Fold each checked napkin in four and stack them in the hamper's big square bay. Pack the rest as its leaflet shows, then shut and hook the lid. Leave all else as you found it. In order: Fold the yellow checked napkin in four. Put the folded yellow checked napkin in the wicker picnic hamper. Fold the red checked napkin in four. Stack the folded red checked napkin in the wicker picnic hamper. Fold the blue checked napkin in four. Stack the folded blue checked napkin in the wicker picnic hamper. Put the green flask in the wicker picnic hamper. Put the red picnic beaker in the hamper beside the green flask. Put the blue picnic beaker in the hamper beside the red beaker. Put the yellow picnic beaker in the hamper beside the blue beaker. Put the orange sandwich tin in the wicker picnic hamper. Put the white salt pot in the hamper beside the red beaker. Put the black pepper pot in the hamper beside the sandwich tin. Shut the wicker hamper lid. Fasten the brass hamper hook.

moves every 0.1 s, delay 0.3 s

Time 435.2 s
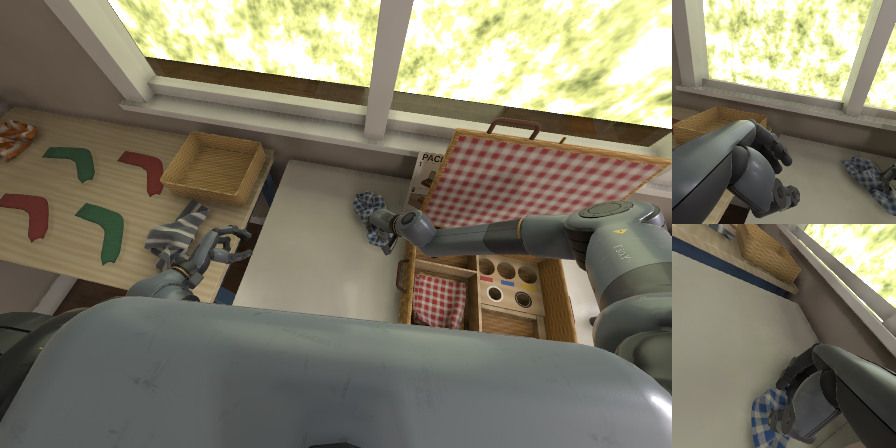C563 R533695341502600499440502580027t517525623i526569625m506569625r487540566e598582288 L441651313566569528528512405027t516475624i525431625m506431625r487459567e403584196 E506563

R494504501499486498500
R495505500499486498500
R496505500498486499500
R497506500498487499500
R499509500
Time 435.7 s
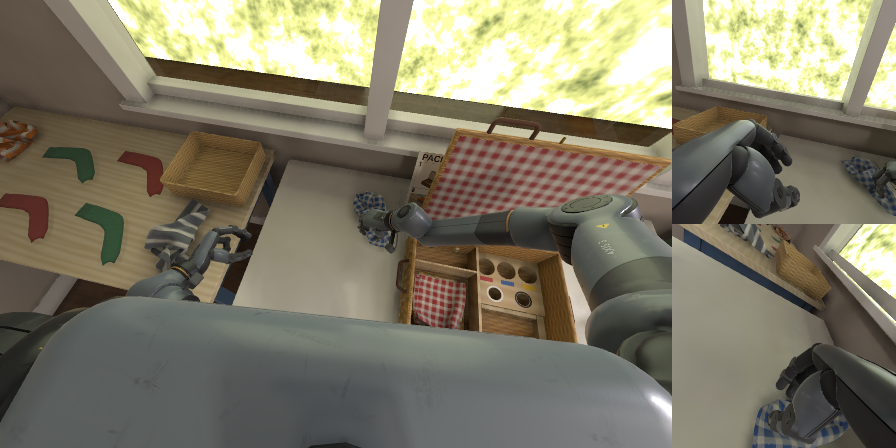C563 R529697341505600497421506561027t517525623i526569625m506569625r487540566e593583291 L441651314566569528528512405027t516475624i525431625m506431625r487459567e403584196 E506563

R500512499500498500500
R501515500
R500516500
R500511500
hold
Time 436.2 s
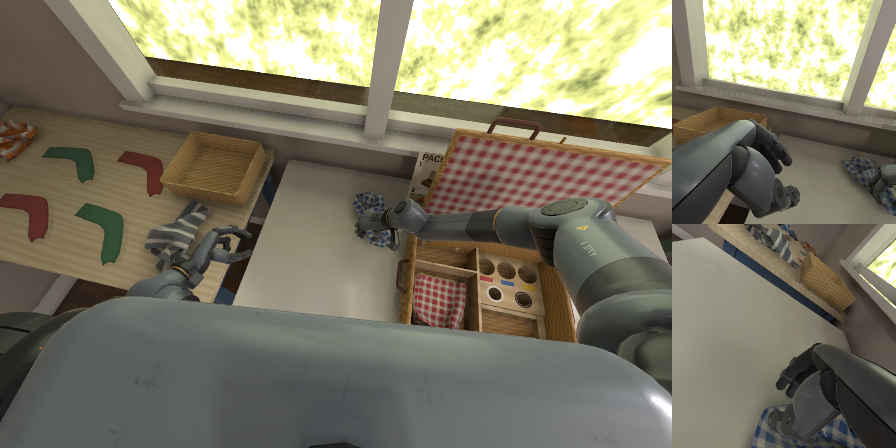C563 R528701340507600496412508546027t517525623i526569625m506569625r487540566e589587291 L441651313566569528528512405027t516475624i525431625m506431625r487459567e403584196 E506563

hold
hold
R502500501t500501500i500499500m500499500
R502500503t501507499i500496499m500496499r500500499
Rt500502500i500498500m500498500r500500501
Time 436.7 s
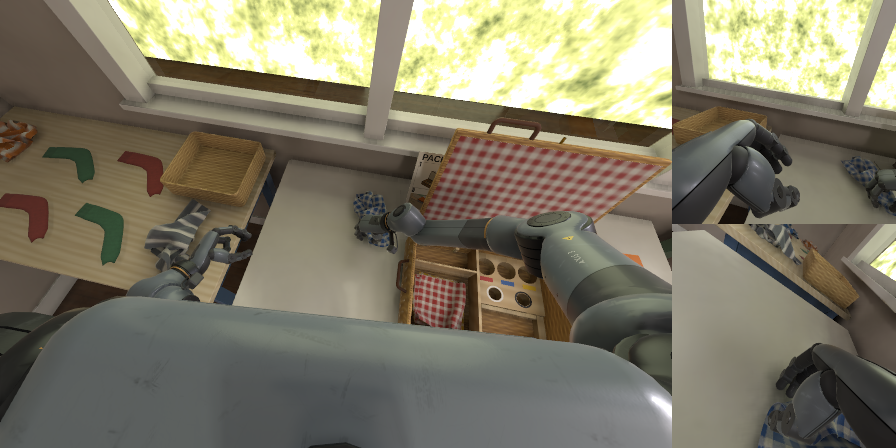C563 R528706340507600496412508546027t517525623i526569625m506569625r487540566e586591289 L441651313566569528528512405027t516475624i525431625m506431625r487459567e403584196 E506563

R500500501t500504500i500496500m500495500
Rr500500501
Rt500503500i500496500m500495500
Rt500503500i500496500
Rt500503499i500498499m500498499r500500499
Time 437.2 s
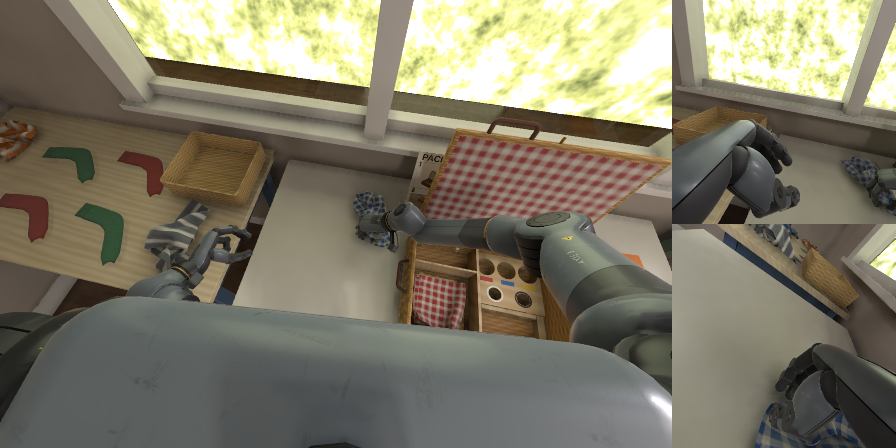C563 R528706341507600496412508546019t517529623i525565624m506564625r487540567e586592289 L441651313566569528528512405027t516475624i525431625m506431625r487459567e403584196 E506563

Rt502516495i499492497m500492496r500500497
Rt503526490i499487496m500487494
Rt503528487i499486495m500486493r500500497
Rt503520490i499489496m500491496r500500497
Rt503520490i499488495m500490496r500500497
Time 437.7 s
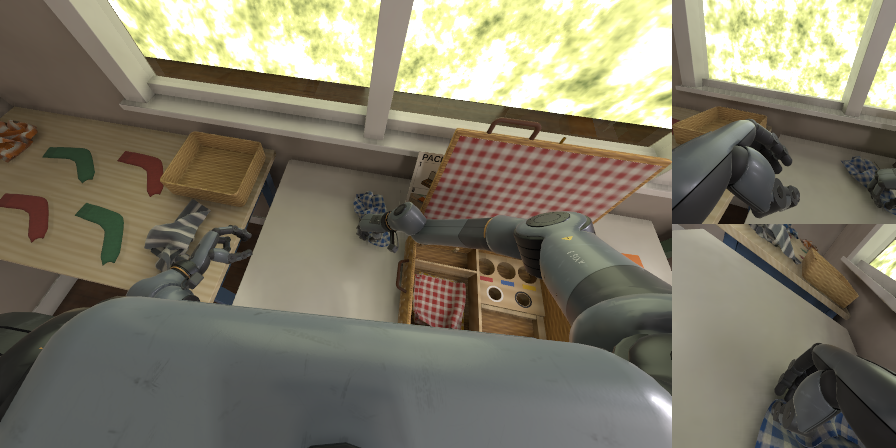C563 R528706341507600496412508546000t518540621i524557623m506557622r487540565e586592289 L441651314566569528528512405027t516475624i525431625m506431625r487459567e403584196 E506563

Rr500500497
Rt503520490i499487495m500490496r500500497
Rt503520490i499486495m500490495
Rt503522489m500490495r500501497
Ri499486494
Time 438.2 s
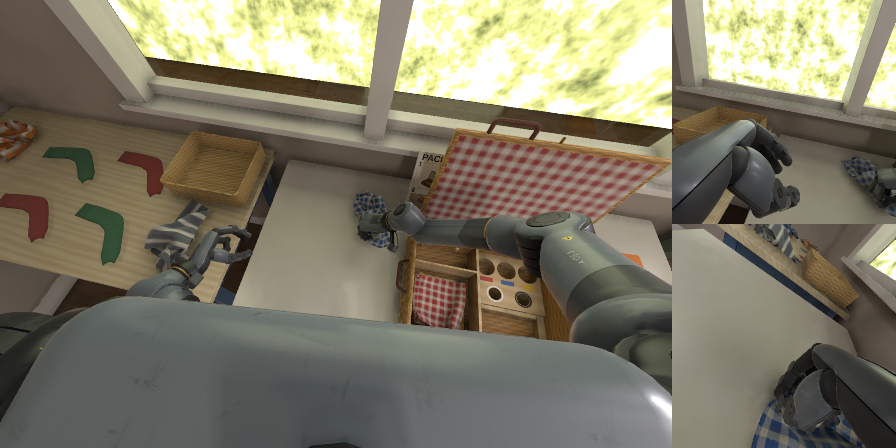C563 R529706342508600497412508547000t517544620i524556623m506551621r487540561e586592289 L441651314566569528528512405027t516475624i525431625m506431625r487459567e403584196 E506563

Rt503523488i499485494m500489495
Rr500501499
R500499500
R499491500t504524488m500489494r500502499
R499482500
R498478501i499485493
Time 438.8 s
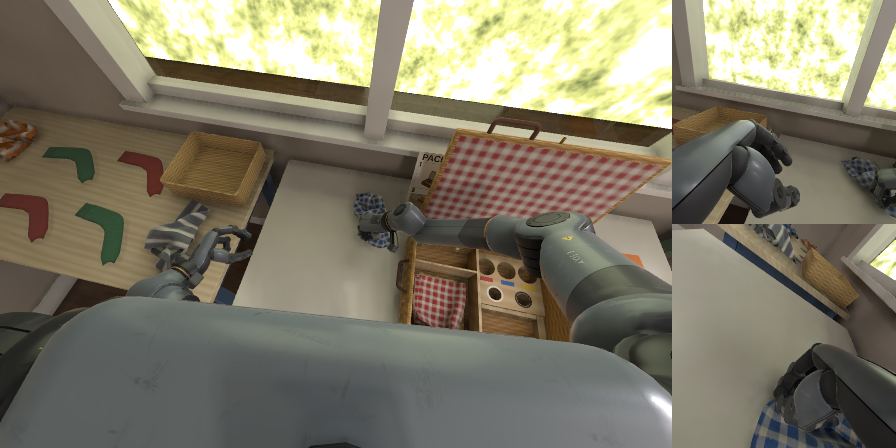C563 R528706341507600496412508546000t518545620i524555624m506551622r487541557e586592289 L441651314566569528528512405027t516475624i525431625m506431625r487459567e403584196 E506563

R496477501t504524487i499484493m500488494
R495475500499505502500
R496473500499510503500
R494472500499511503500t504524487i499484493
R492470501499512504500
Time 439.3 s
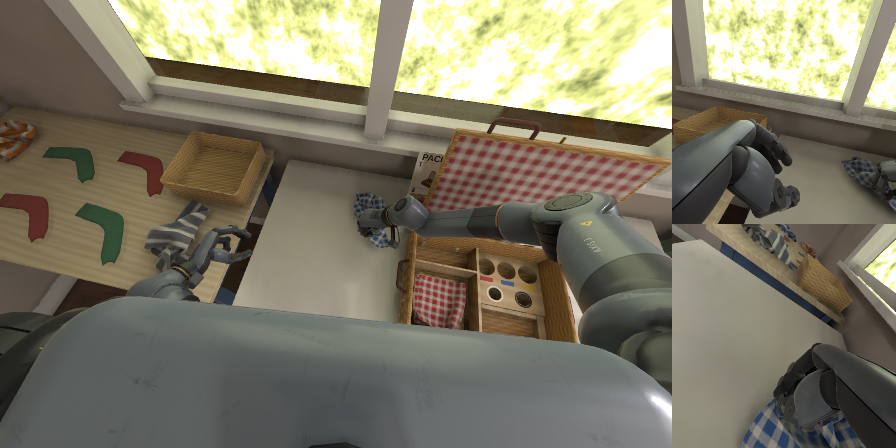C563 R527697342507600497412508547000t518545620i524555624m506551622r486543556e590583293 L441651313566569528528512405027t516475624i525431625m506431625r487459567e403584196 E506563

R491470501499512504500
R491469500500512503500t504525487
R490469500500512503500i499483492e500470510
R490469500499511503500m500488493
R490469500499511503500
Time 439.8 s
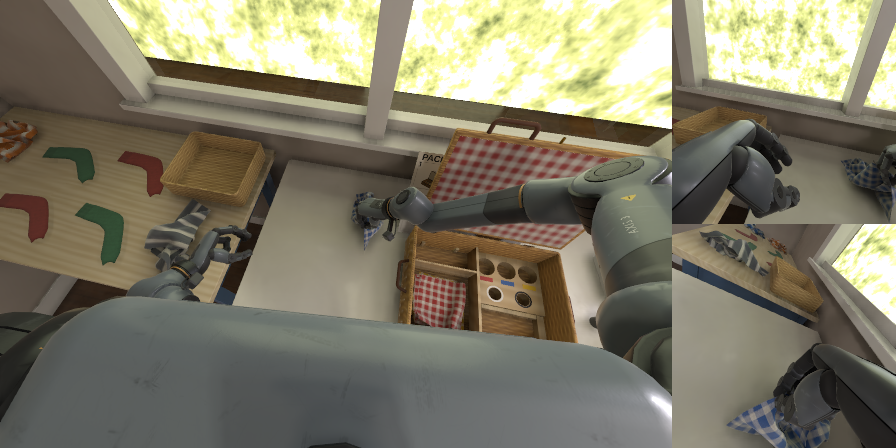C563 R523681342500600494423504564000t518545621i524555624m506550622r486543556e595569297 L441651314566569528528512405027t516475624i525431625m506431625r487459567e403584196 E506563

R490469500499512504500i499482492
R491470499500512504500
R492470499501512504500
R492471499502512503500e501481500 Le500500501
R492471499502513503500e501481501
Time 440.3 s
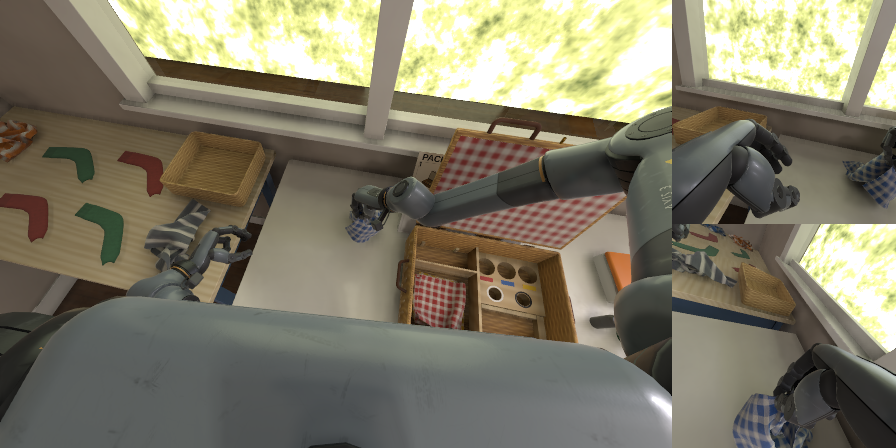C563 R518664342492600494440500580000t518545621i524556624m506550623r486543556e595553301 L441651313566569528528512405027t516475624i525431625m506431625r487459567e403584196 E506563

R492471499502513504500e501483499 Le500500500
R492470499502512504500
R492470499501512504500
R491471498501513504500
R491471498502513504500e499487500
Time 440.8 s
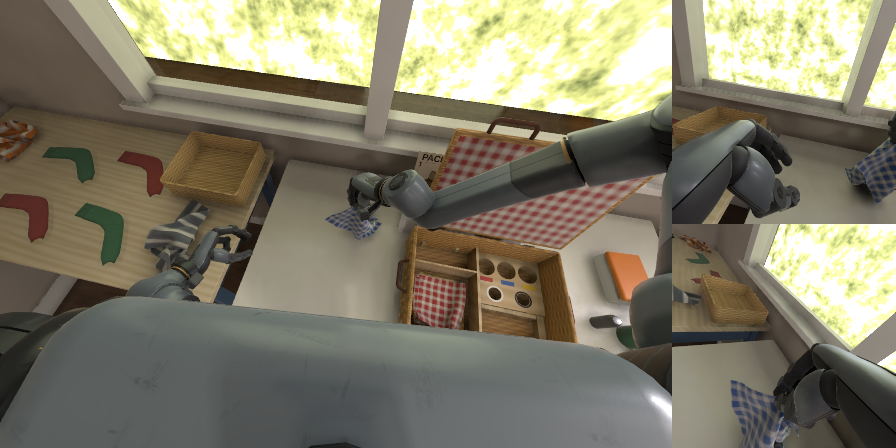C563 R513647342484599500461494592000t518545621i524556625m506549623r486543556e596543300 L441651314566569528528512405027t516475624i525431625m506431625r487459567e403584196 E506563

R492471498502512504500t503526486e495485501
R491471499502512503500e496488501
R491471499502513503500e497491501
R491471498501513504500e496490501
R491470498502512504500e493488502
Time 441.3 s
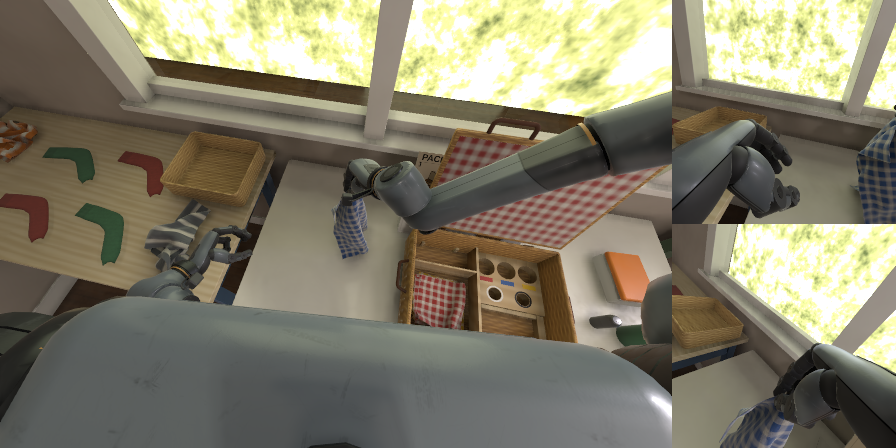C563 R508631341478597507484489598000t518545621i524556625m506549623r486543556e596536300 L441651313566569528528512405027t516475624i525431625m506431625r487459567e403584196 E506563

R491471497502512504500e491488503
R492473497501512503500
R495484499501507502500m500488493
R498495500
R500500500500500500500 L501500500
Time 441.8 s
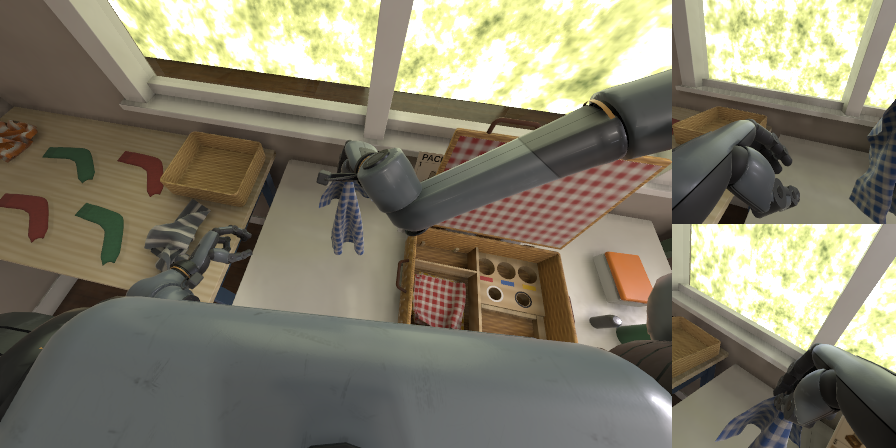C563 R503615341473595516509486599000t518546621i524556625m506549623r486543556e593530301 L441651314566569528528512405027t516475624i525431625m506431625r487459567e403584196 E506563

hold
hold
hold
hold
hold
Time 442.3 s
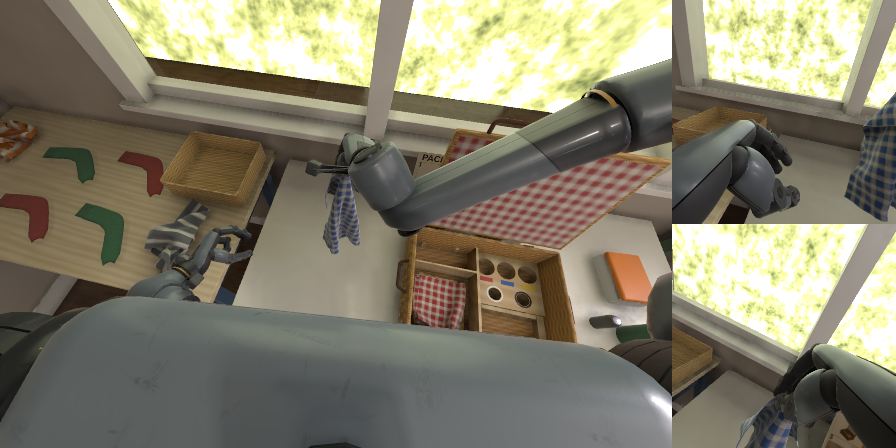C563 R502611340473594519516485598000t518545621i524556625m506549623r486543556e592528301 L441651313566569528528512405027t516475624i525431625m506431625r487459567e403584196 E506563

hold
hold
hold
hold
hold
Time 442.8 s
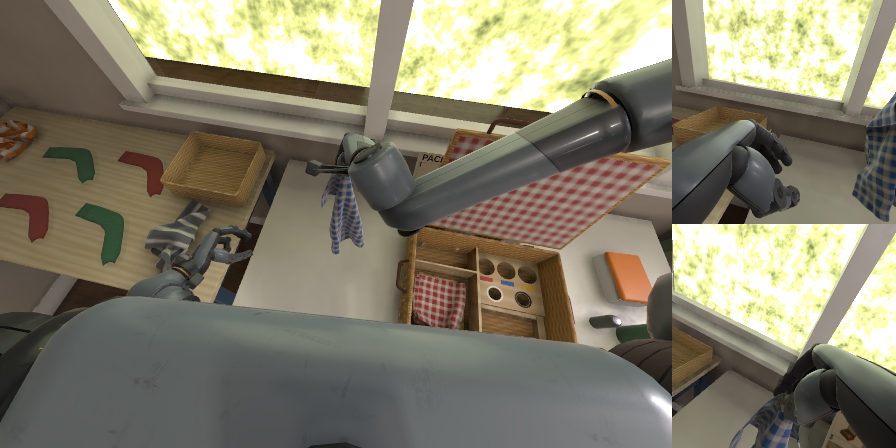C563 R502611340473594519516485598000t518545621i524556625m506549623r486543556e592529301 L441651313566569528528512405027t516475624i525431625m506431625r487459567e403584196 E506563

hold
hold
hold
hold
hold
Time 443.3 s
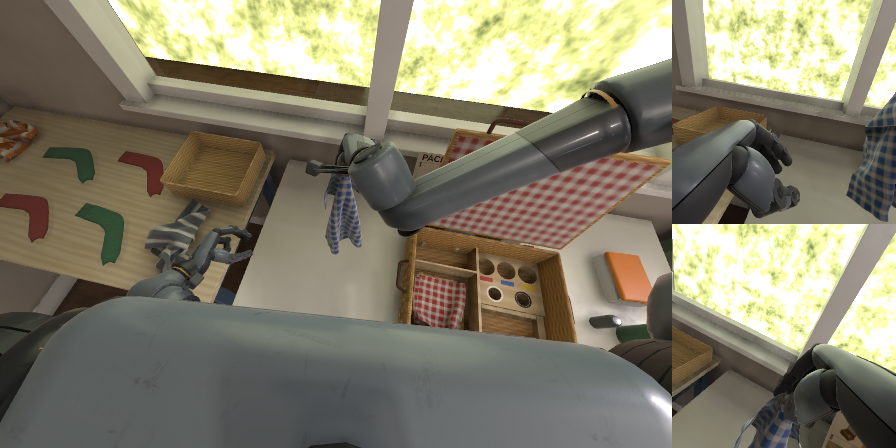C563 R502611340473594519516485598000t518545621i524556625m506549623r486543556e592529301 L441651313566569528528512405027t516475624i525431625m506431625r487459567e403584196 E506563

hold
hold
hold
hold
hold
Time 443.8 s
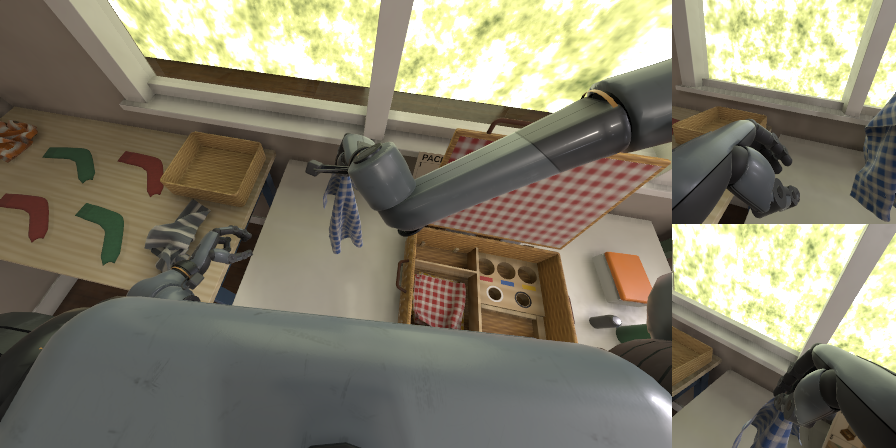C563 R502611340473594519516485598000t518545621i524556625m506549623r486543556e592529301 L441651313566569528528512405027t516475624i525431625m506431625r487459567e403584196 E506563

hold
hold
hold
hold
hold
